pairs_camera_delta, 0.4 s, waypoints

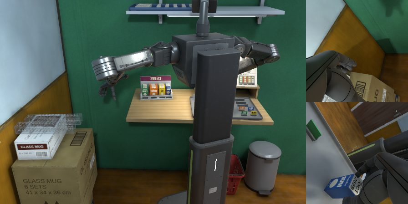R 462 8 1799, -26 89 37, 8 40 -91, 27, tips 13 12 105, 13 66 105, 5 37 62, -8 34 55, -18 33 50. L -258 -32 1630, 1 92 40, 72 27 -64, 81, tips 13 10 103, 18 -89 104, 3 -90 105, -11 -90 102, -24 -88 86. Base. Camera 802, 0 -92 -40

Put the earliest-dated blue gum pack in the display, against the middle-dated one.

R: position x=+0 y=+2 z=+1 rotation rx=+0.2 ry=+0.0 rz=-0.1 grip=-1 thumb thumb_x=-1 thumb_y=+3 thumb_z=+0 index index_x=+0 index_y=-2 index_z=+0 middle middle_x=+0 middle_y=+0 middle_z=+0 ring ring_x=+0 ring_y=+0 ring_z=+0 little little_x=+0 little_y=+0 little_z=+0 | L: position x=+0 y=+0 z=+0 | base forward=+0 left=+0 turn_left=+0.0
